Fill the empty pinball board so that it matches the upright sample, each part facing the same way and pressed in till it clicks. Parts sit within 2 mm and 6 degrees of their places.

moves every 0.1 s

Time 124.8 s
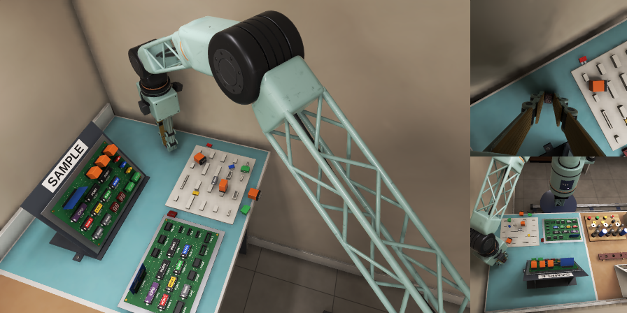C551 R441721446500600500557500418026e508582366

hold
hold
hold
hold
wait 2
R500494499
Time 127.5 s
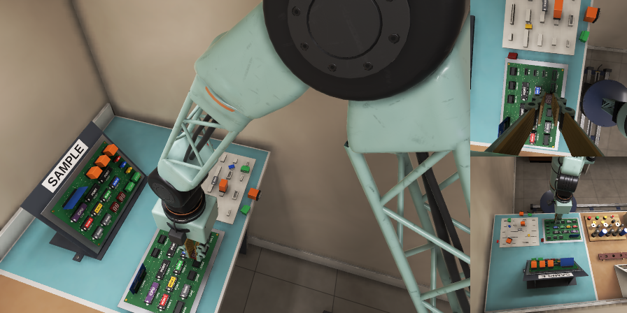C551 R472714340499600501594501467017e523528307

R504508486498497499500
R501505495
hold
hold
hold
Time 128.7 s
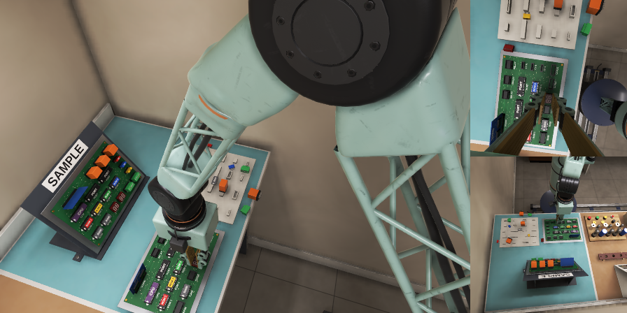C551 R472717338500600500595500469017e521529307

R500502500
R500503500
R500504500
R500506500
R500507500
R500509500
R500510500
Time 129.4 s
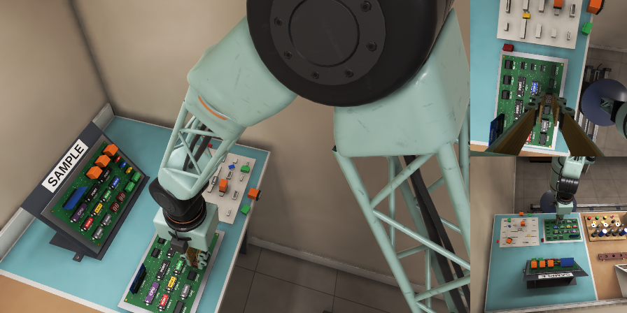C551 R472718338500600500595500469017e520530307

R500510500
hold
hold
R500505500
R500502500500500500510
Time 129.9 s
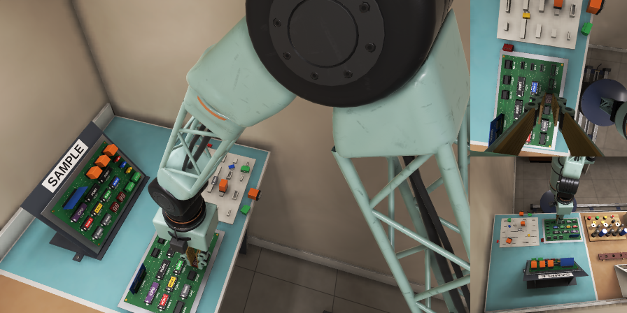C551 R472718338500600500595500469017e520530307

R500501500500500500506
hold
hold
R500499500
R500494501
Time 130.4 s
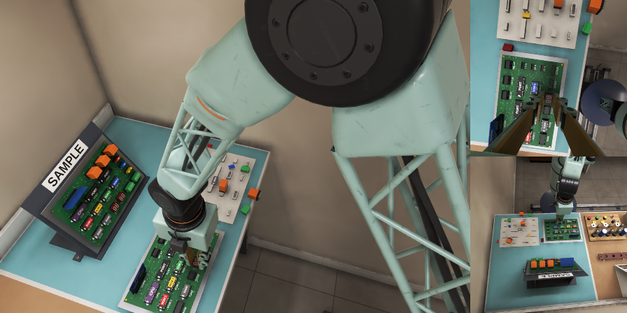C551 R472718338500600500595500469024e520530307

R498489503501500500500
R494486510504500499500
R488486519508500497508
R482491529512500496500
R478498537515500495500
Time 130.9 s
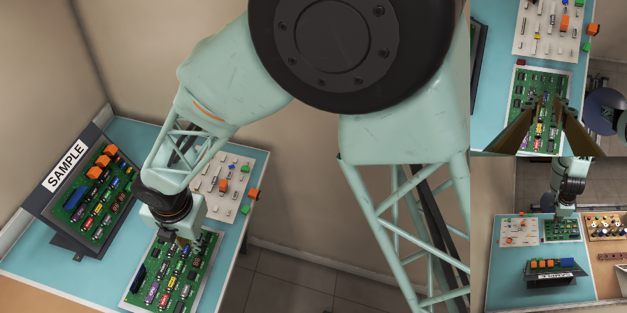C551 R467711348504599512595500469032e520529304

R475501542517500495500
R473501545519500495500
R473502545520500495500
R473504544520500495500
R479504536518499496500
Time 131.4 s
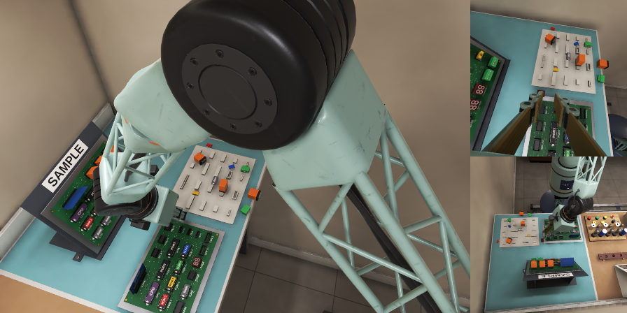C551 R454713372515590540595498468032e505540306

R485504524513499497500
R492502513509499499500
R497501506
hold
hold
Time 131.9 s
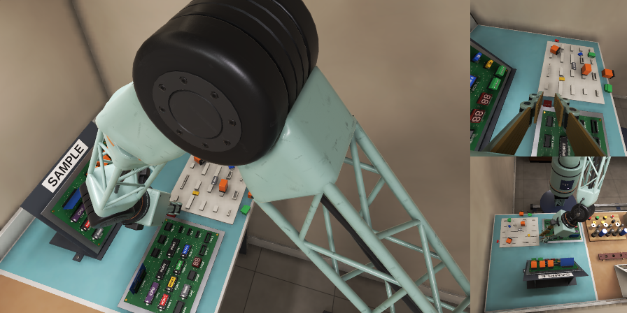C551 R451714377516586549595500469032e498544306

hold
hold
hold
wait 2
R500506500
R500512500499501500500
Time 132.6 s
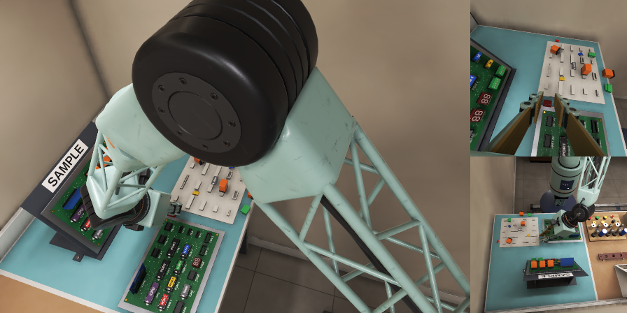C551 R451714377516586549595500469032e498545306

R500515500
R500513500
R500508500
R500504500
R500501500
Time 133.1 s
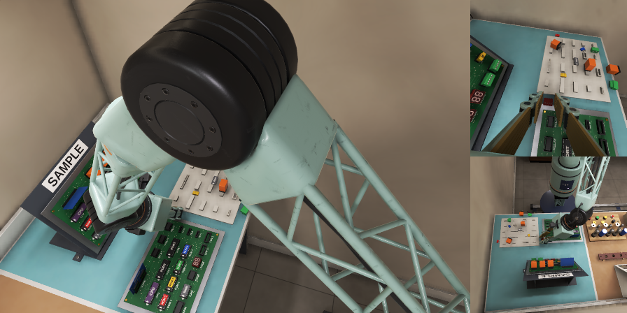C551 R451720377516586548595500468032e495548307

R500501500500500500490
hold
hold
hold
hold
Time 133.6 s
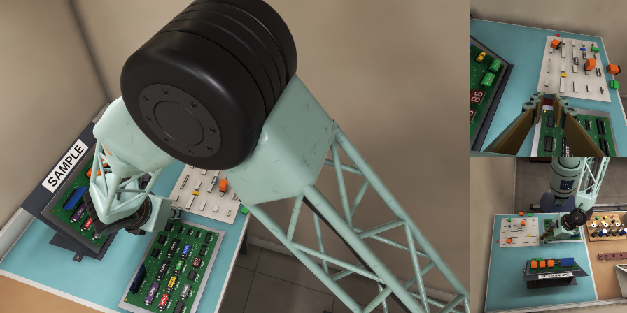C551 R451720377516586548595500468024e494548307

hold
R500495500499500500500
R500490501498500500500
R501488504493500502500
R502490508488500504500
R503492512484500505500
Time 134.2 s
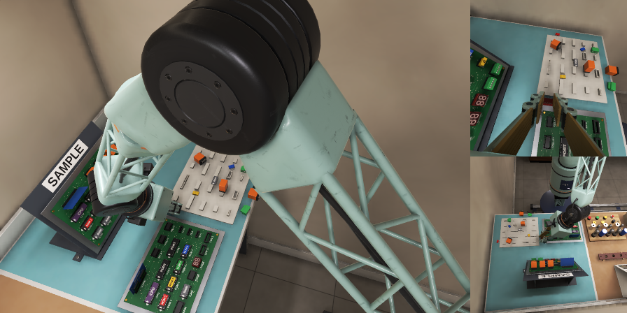C551 R451716378514590540595499468024e501544310

R501496512482500506500
R501499513482500506500
R501499513481500506500
R501500513481500507500
R502500513481500507500
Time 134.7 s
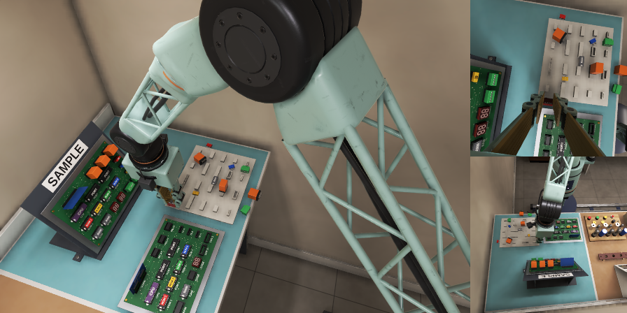C551 R452715384505599509595498469024e511544326

R502500514479500508500
R502502517475501509500
R502502519472501510500
R501506518473500510500
R502509515476500509500
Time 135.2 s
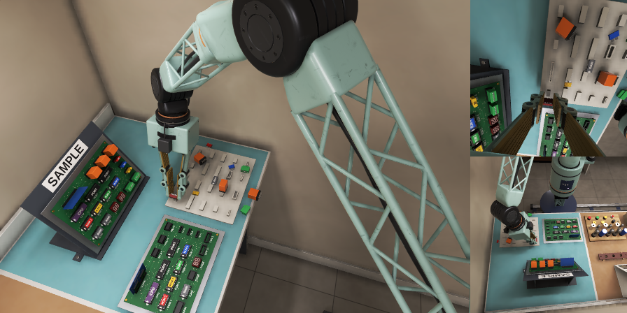C551 R454716393490594467595499469024e518558352

R502510510484500506500
R501509505491500504500
R500505501
R501504501
hold
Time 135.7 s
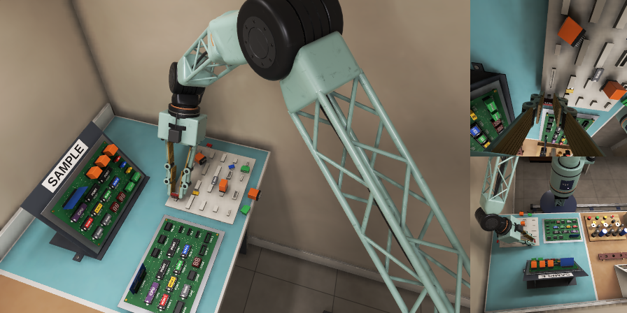C551 R454719396485586452595500469024e519569364

hold
R500502500500500500506
hold
hold
hold
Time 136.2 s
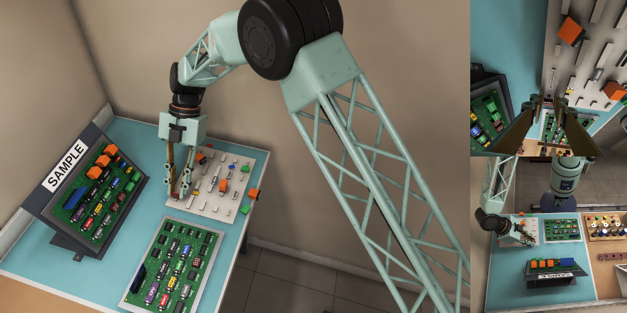C551 R454719396485586452595500469031e520569364

hold
hold
R500496500
R500490500
R500482500502500500500
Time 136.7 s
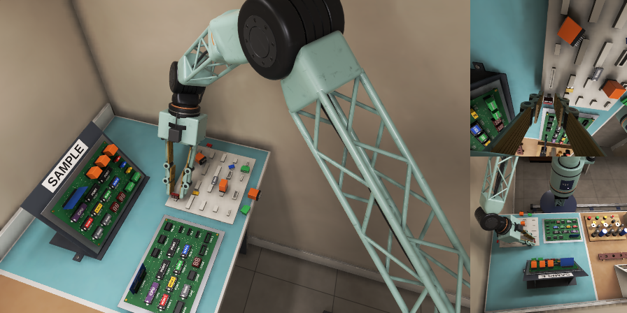C551 R454718396485586452595500469030e520568363

R500476500503500499500
R499476497508500497500
R499485495515500495500
R498494492522500492500
R498500492527500490500
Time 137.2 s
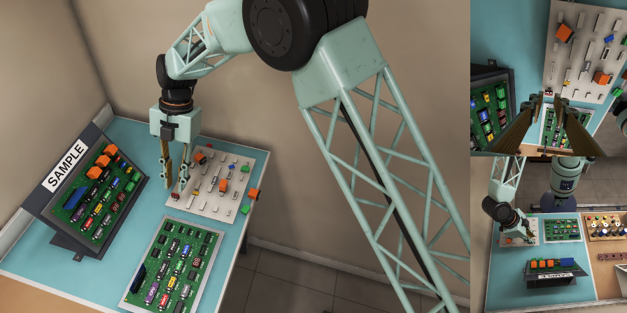C551 R454709394490595471595500469030e521553348

R497502491528500490500
R497502492526500492500
R497503493523499493500
R498502493521499493500
R497503494520500493500
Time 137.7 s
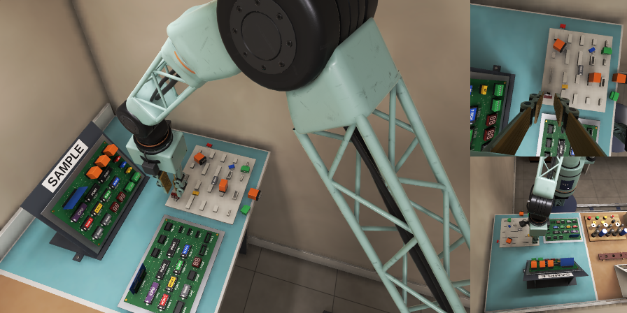C551 R453710390504599514595500469030e514543326

R497503494520500493500
R498504494519500493500
R498504494520500493500
R498505495520500493500
R497505494520500493500
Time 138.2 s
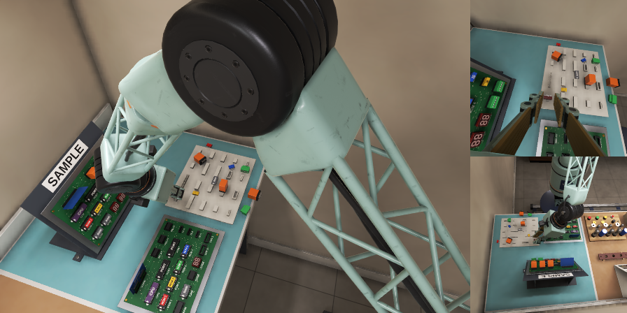C551 R451712387515588546595500469030e502545312

R498504496517500494500
R498503497512500496500
R500502499506500498500
hold
hold
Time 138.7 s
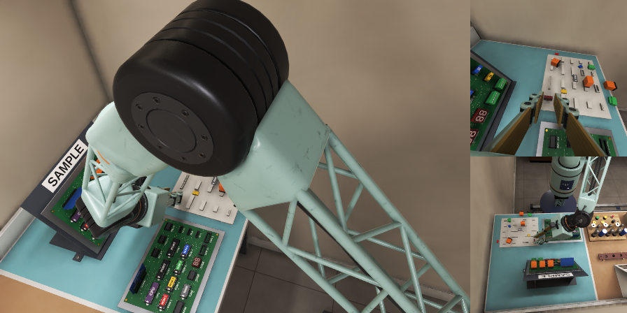C551 R451713386520577561595500469030e493550307

hold
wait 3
R501505500501500500500
R503511500
R502514500
R501513500500499500500
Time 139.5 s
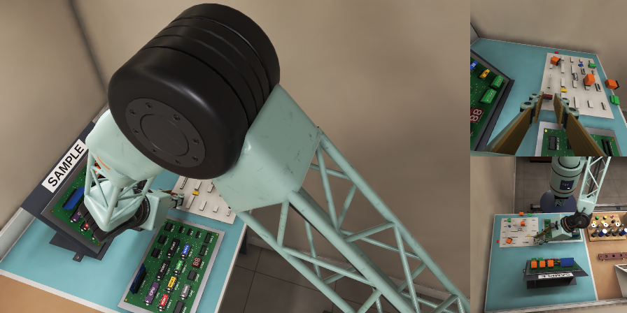C551 R452717386520576561595500468030e491552307

R500509500
R501505500
hold
hold
hold
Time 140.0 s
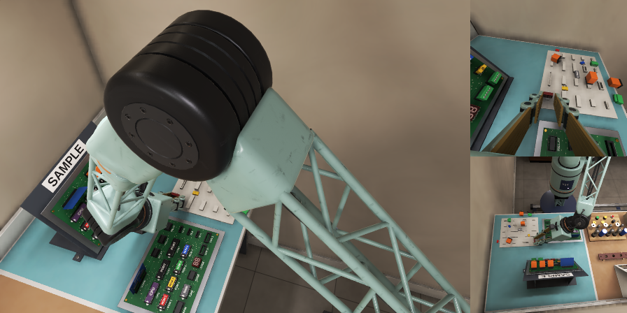C551 R452720386520577561595500469030e489553308

R500500500500500500491
hold
hold
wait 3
R499494500
R499488499499501501500
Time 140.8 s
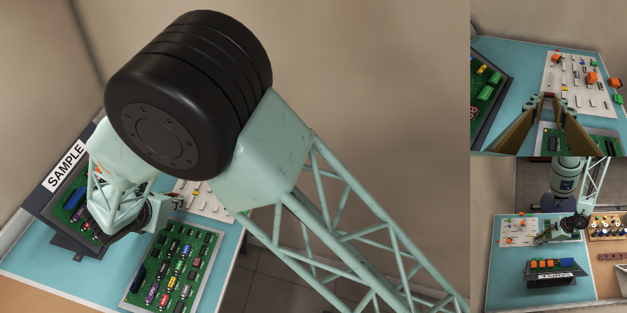C551 R452719386520576561595500470024e490553308

R496484496496504501500
R492484494493507501500
R488489493488509502500
R487494492483510503500
R486498491480510504500
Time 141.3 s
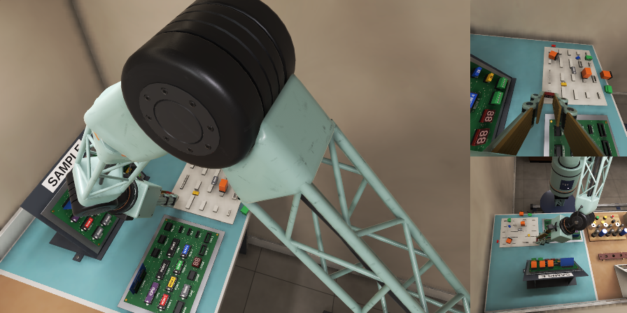C551 R447712383524586545590497458024e495549309

R486499491479510506500
R486500491477509508500
R487500492476508510500
R488499492475507513500
R488499492475507515500
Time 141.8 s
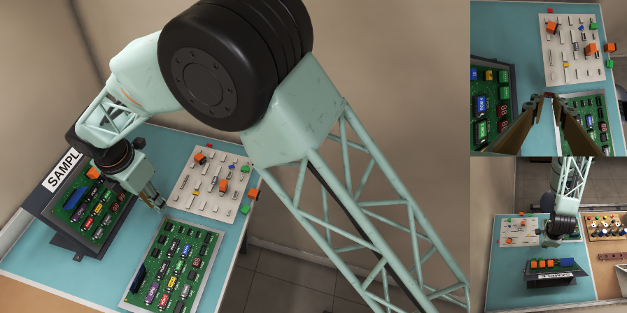C551 R440712377516599505584490446024e501551323

R488500492475507517500
R489502492475507519500
R490502492476507520500
R490503492477508521500
R491505491479509522500
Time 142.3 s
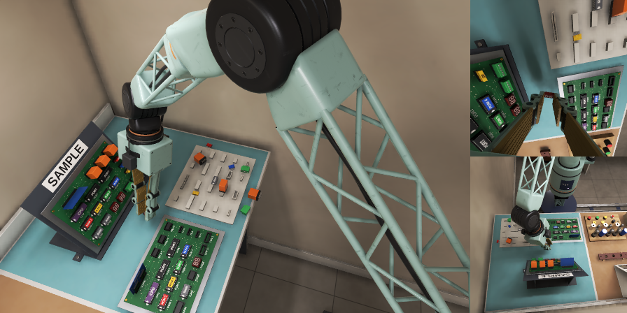C551 R434712373482592465579492440024e511554341

R491507490480510522500
R491514489481512522500
R491520490483512520500
R494518494489510515500
R497513496494506508500
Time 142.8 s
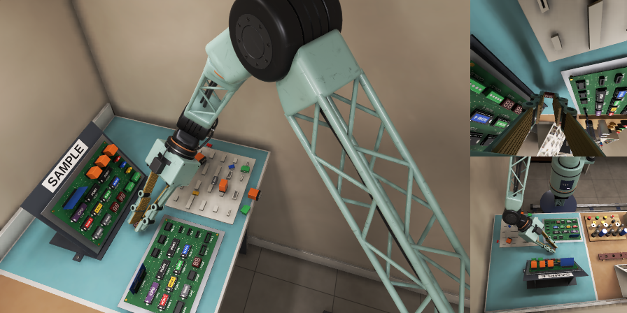C551 R429719368445567449568500427024e517565358

R499508497497503503500
hold
R500502500
R500501500
hold
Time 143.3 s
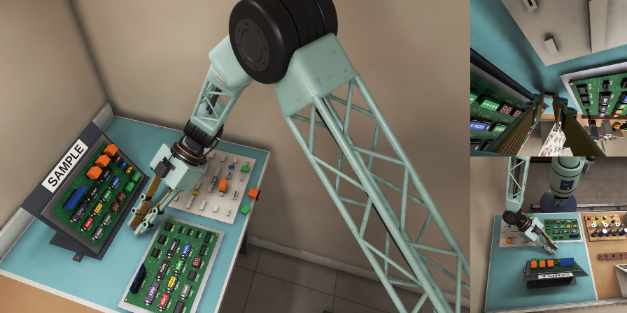C551 R429722367442564449566500425024e516568360

hold
R500500500500500500510
R500500500500500500506
hold
hold
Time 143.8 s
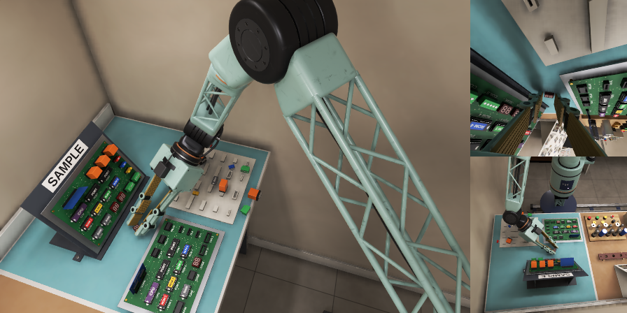C551 R429721367442564449566500425030e517567360

hold
hold
R500498500
R500493500
R500488500503498500500
R500486500506496501500
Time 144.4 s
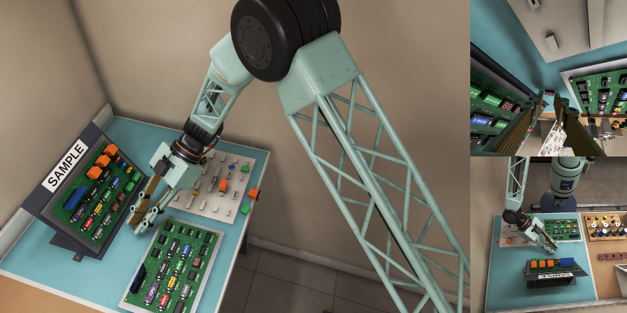C551 R429719367443565449567501426030e517565359

R499488499512491501496
R500493499520485501500
R499497498525479501500
R499498499527476500500
R497499499527473498500
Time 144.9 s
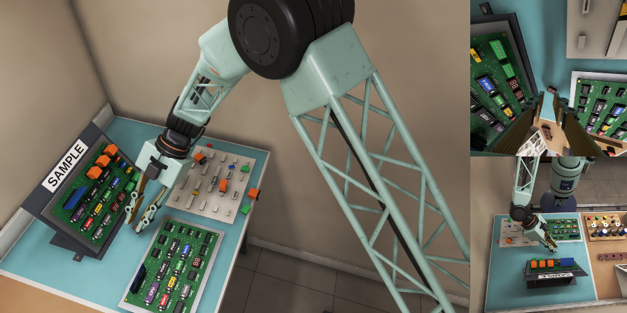C551 R429715367455580460585525454026e516555346

R498498498526472497500
R498499499525471496500
R499499498524470494500
R498499498522469493500
R497499498520468491500
